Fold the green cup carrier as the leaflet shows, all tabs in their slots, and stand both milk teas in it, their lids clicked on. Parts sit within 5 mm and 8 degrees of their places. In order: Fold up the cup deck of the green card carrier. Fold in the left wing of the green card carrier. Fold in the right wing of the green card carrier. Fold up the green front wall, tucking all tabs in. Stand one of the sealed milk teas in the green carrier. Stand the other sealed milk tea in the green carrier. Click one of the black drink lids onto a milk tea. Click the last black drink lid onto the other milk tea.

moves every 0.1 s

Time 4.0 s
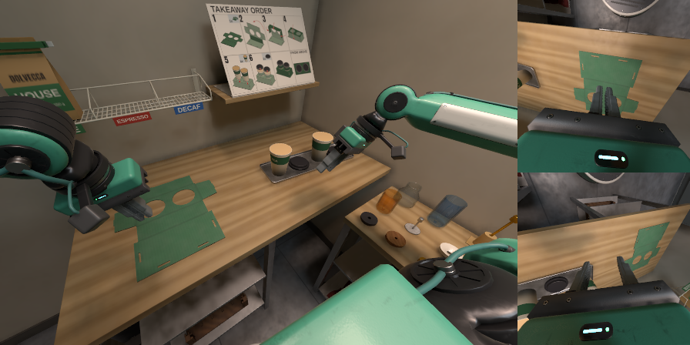C539 R547577353448586501432460438050e650539295 L443575309510596527412522458006e360528247

R463494494501501498500 L475523493506500498500e481519470
R470493496501501498500 L480519494505500498500
R468493497501501497500e461572561 L479521494505500498500
R461492498501501496500e446561566 L475525493506500498500
R454490498501501495500e438544565 L472529493507499498500
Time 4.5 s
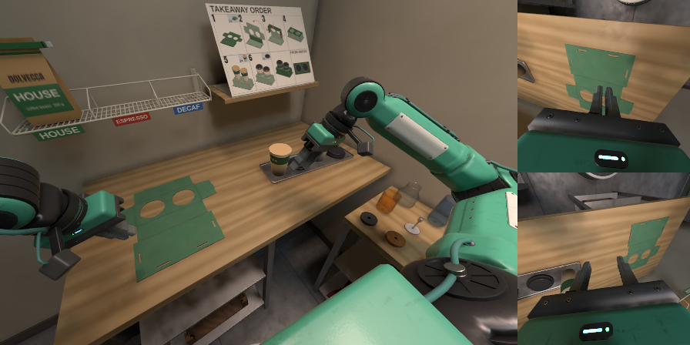C539 R528574352453588503429464439050e633570323 L431588306514592537413529461006e350540230

R449492498502501495500 L470533491508499498500
R446497497502502495500 L471534491508500497500
R445503497501502495500e440502541 L476528492506500498500
R446508497501502495500e445495533 L484519495504500499500
R448513499501501496500e448495526 L493508497
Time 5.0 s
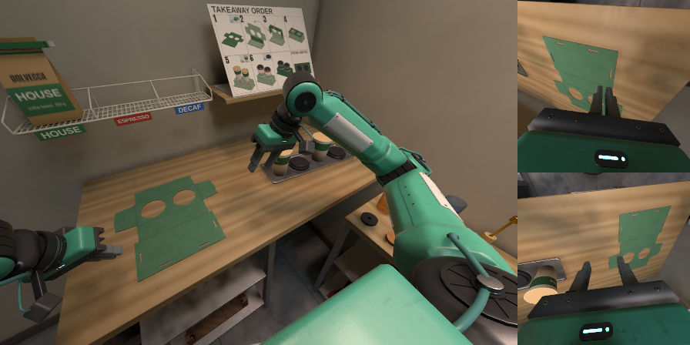C539 R500575351462592507424473441050e601576348 L419602304517587547414536464006e346552211

R449518499501501496500e452493521 L499502499
R450522499501502496500e454495517
R452525499502502495500
R453527499501501495500 L500499499
R453528500501501496500
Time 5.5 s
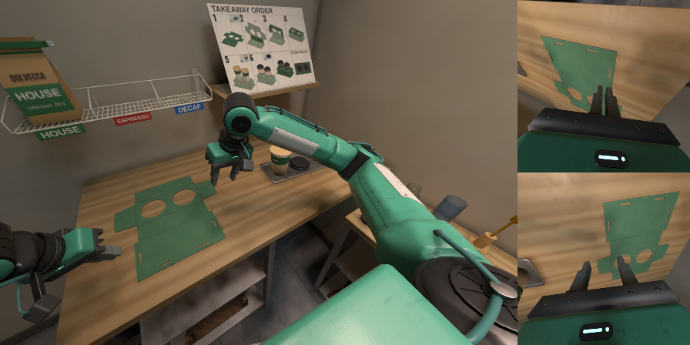C539 R474588351471595510420482443050e575575357 L419602303517587547414536464006e346552210

R454529500501502496500
R454530499501502496500
R454530499501502496500
R454530499501501496500
R454530500501501495500
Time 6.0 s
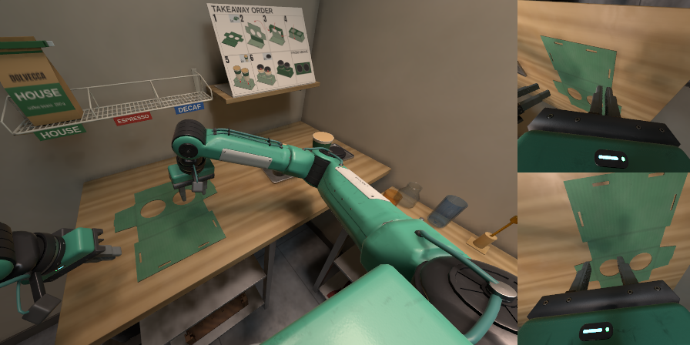C539 R452602350479597512417489445050e550580357 L419602303517587547414536463006e346552210

R454530500501502495500
R454529500501502496500
R457528500501502496500
R467523500501501496500
R479516500501501496500e473498491 L502499500501500500500
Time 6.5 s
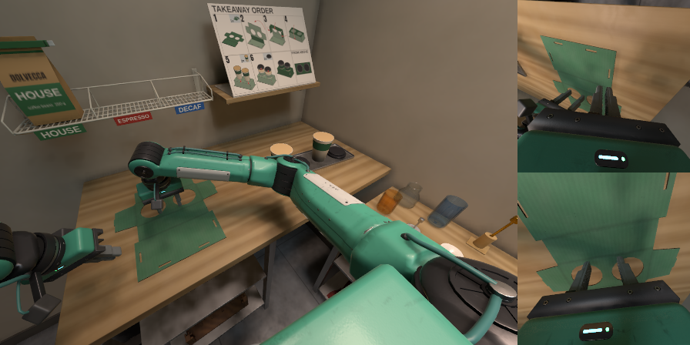C539 R428617350490598515415499447050e526582351 L419602303517587547414536463006e347552210

R491507501501501498500
L502499499
hold
hold
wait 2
L502498500
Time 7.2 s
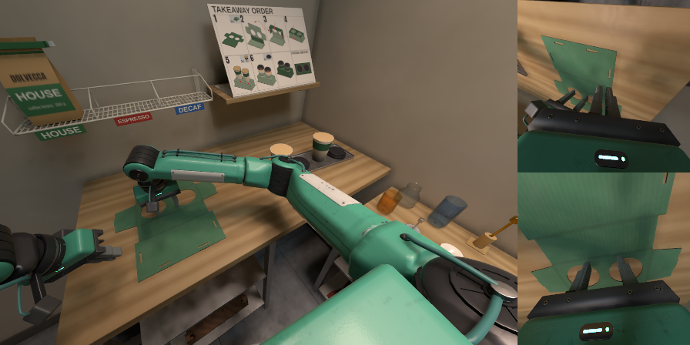C539 R426618351491598515415500448050e522581350 L419602303517586547414536464006e346552210

hold
R502499499
hold
hold
R501499501 L502500500
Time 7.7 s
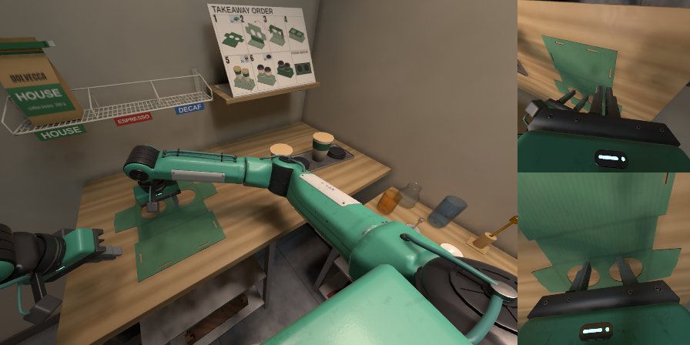C539 R426618350491598515415500448050e523581350 L420602303517586548414536464006e346552210

R499499505499500500500 L503504503
R497499509498500499500 L505509508
R494500514497500498500 L508515513
R492500519497500498500 L509519517
R492501521497500498500 L510522517
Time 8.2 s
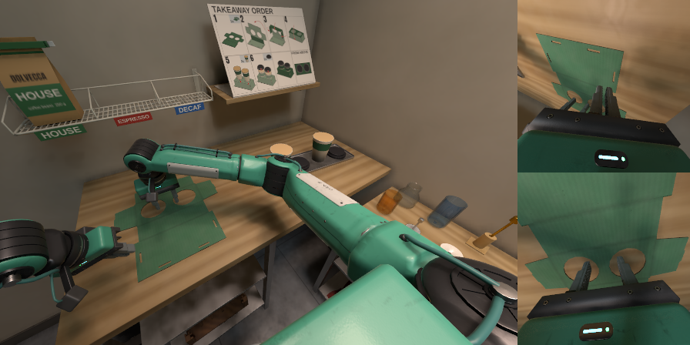C539 R423619358494599511415500448050e519580349 L422609310517586547414536464006e347555217

R493504519496500498500 L509523516
R495510514496500498500 L507525511
R497515509497500498500 L505525506e503510512
R499515504 L503520502
R501510501 L501512500
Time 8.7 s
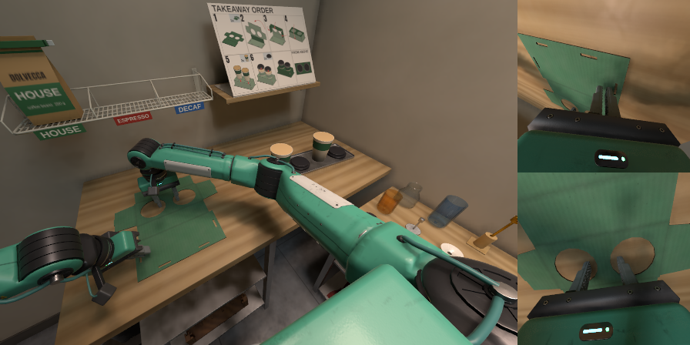C539 R421625363497600506415501448050e514580346 L425621314517586547414537464006e349560225

R502504499 L501506499
R502502499 L501504499
hold
hold
R502502499500500500470
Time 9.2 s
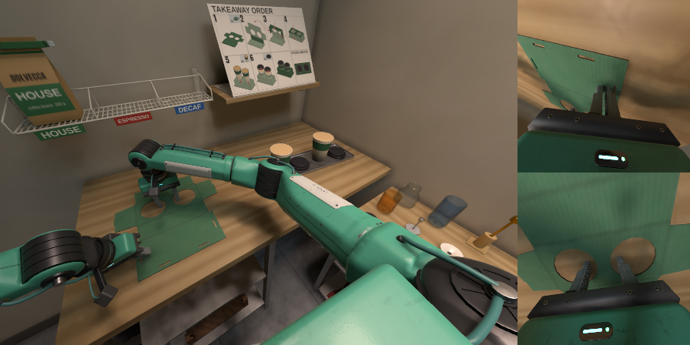C539 R420625364497600506415500448050e514581346 L424622314517586548414537464006e348561225

hold
hold
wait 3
R501501500500500500490
R502496500503500502500
R502490499508500505500
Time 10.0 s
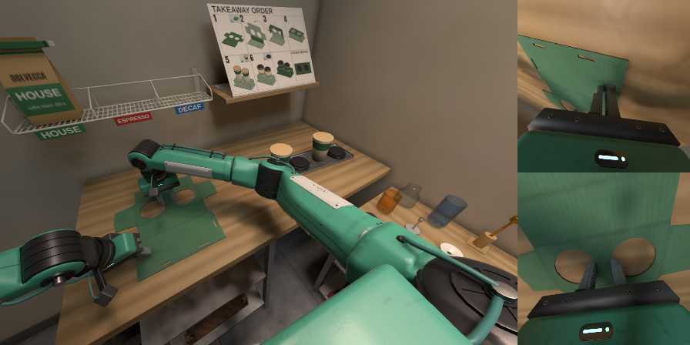C539 R421624363496600507415500448028e515581347 L424622314517586548414537464006e348561225

R502484499513500508500e517495509
R503480498515500509500
R504479496516500510500
R504480495516499511500
R504480494516499510500 L501503499
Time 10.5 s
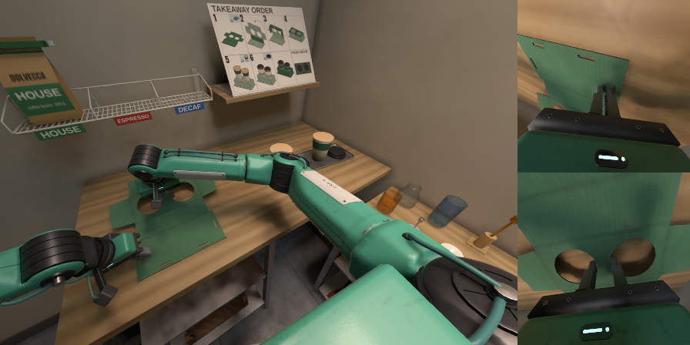C539 R422616362480592534414500448028e524579351 L424622314517586548414537464006e348561225

R505480492516499510500
R505481491516499510500
R506482490516499510500
R507483489516499510500e512498504 L501503500
R508483489516499510500e510498503
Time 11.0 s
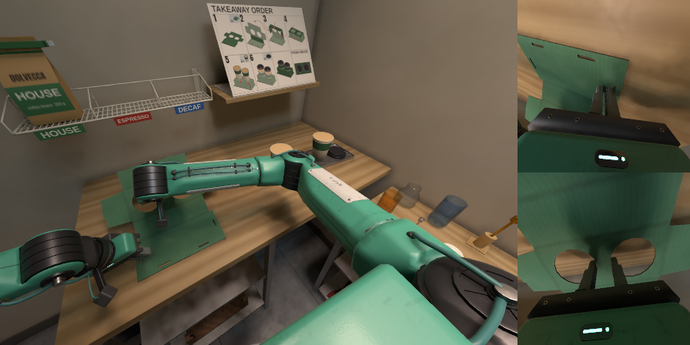C539 R424607358464572560414501448027e531578354 L424622314517586548414537464006e348561225

R507486489514499509500e508500502
R506490492510499507500e506501501
R501499499500499500500
R497507506490499494500
R494512509484499491500
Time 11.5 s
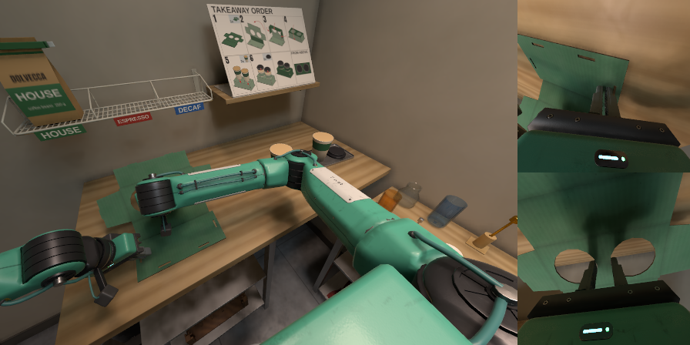C539 R425605357461565565415500448027e532578354 L424622314517586548414537464006e348561225

R495513509483500490500
R495514508483500490500
R496515507484500490517
R498512505485500491500e488497497
R500507503486500492500
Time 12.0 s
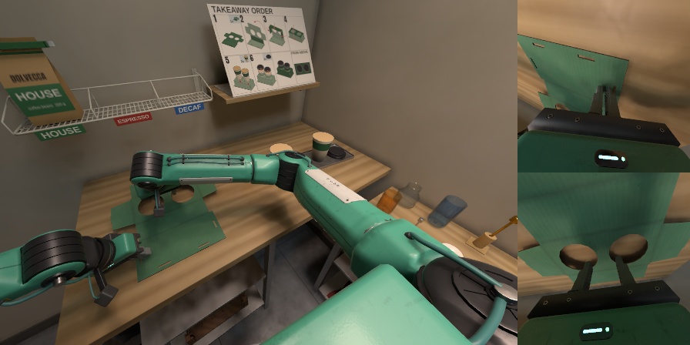C539 R422612361475587541415500447044e527578352 L424622314517586548414537464006e348561225

R500504502486500492500
R500505501486500492500
R500505501486500492500
R501504501487500492500
R500504501487500491500
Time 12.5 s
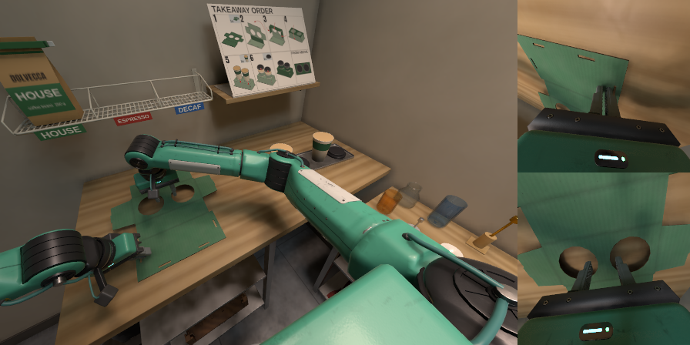C539 R422615362487597520415500447044e520577350 L424622314517586548414537464006e348561225

R500504501486500491500
R500503501486500492500
R501503501487500493500
R501502501492500495500
hold
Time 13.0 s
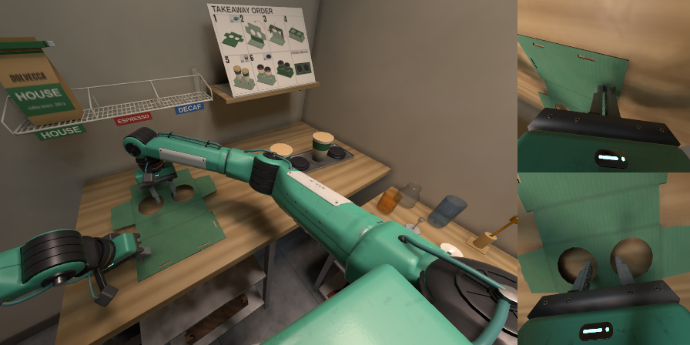C539 R421617362503600495415500447044e510575346 L424622314517586548414537464006e348561225

hold
hold
R502504499497501498500
R502510499493501496500
R501514499491500494500
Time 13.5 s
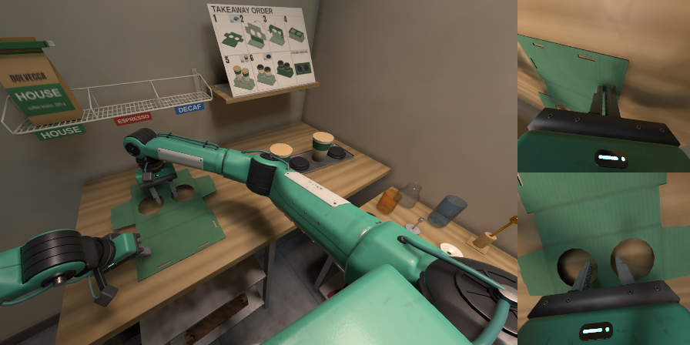C539 R421619362506599491415500448044e508576344 L424622314517586548414536464006e348561225

R502513499491500495500
R502507498494500497500
R502502499
hold
R501499500500500500475
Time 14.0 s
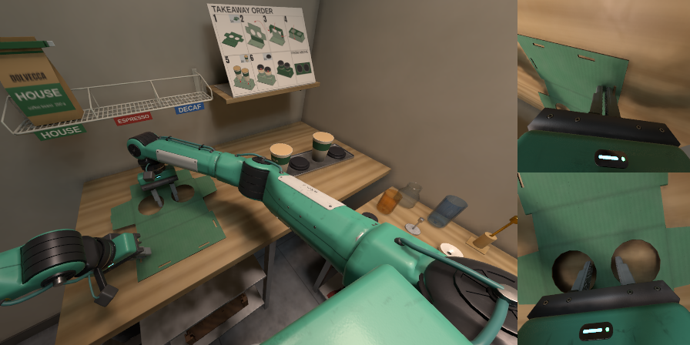C539 R422623362511598482415500448044e504576342 L424622314517586548414537464006e348561225

hold
hold
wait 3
R501499499501500500500
R502495499504500502500
R502491499508500505500
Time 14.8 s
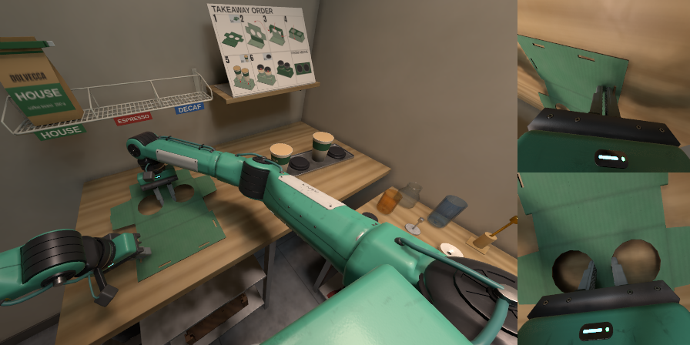C539 R422622362510598484415500448028e505576342 L424622314517586548414537464006e348561225

R502487499512500507500e520499512
R503485498515500508500e523498513
R503483497516500509500e525496513
R504483496516500509500e522497511
R504483495516500509500
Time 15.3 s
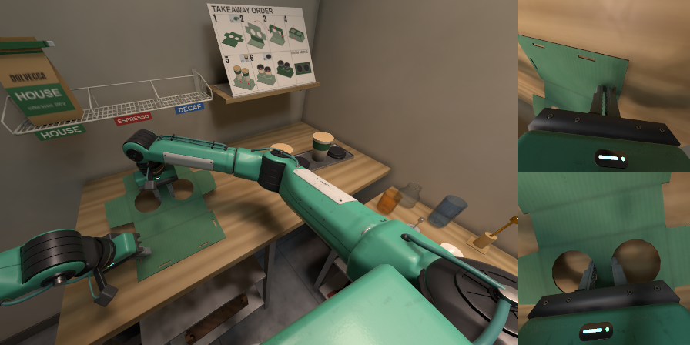C539 R422615361494599510414500448028e517575349 L424622314517586548414537464006e348561225

R505483494516500509500
R505484493516499509500
R506485492515499509500
R506485491515499509500
R507486491516499509500
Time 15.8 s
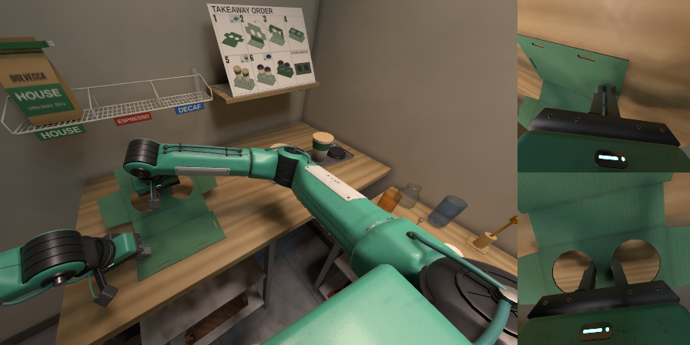C539 R424607357478590538414500448028e527575353 L424622314517586548414537464006e348561225

R507487490516499510500
R508488489515499510500e512498504
R508489488515499509500
R508489488516500509500
R508490487516499509500
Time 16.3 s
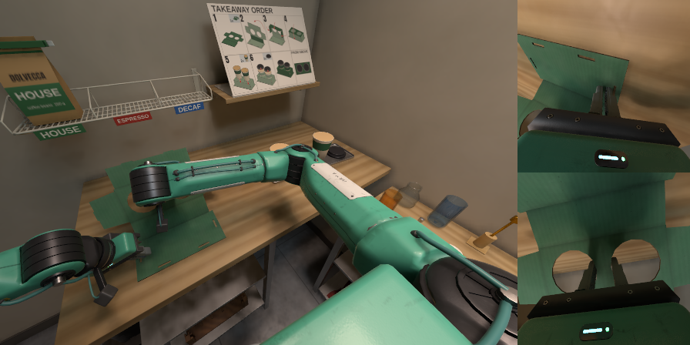C539 R428601352463570561414500448028e532574355 L424622314517586548414537464006e348561225

R508492487515499509500
R509493487515500509500
R509493487516500509500e502502500
R509494486516500509500
R509495486516500509500
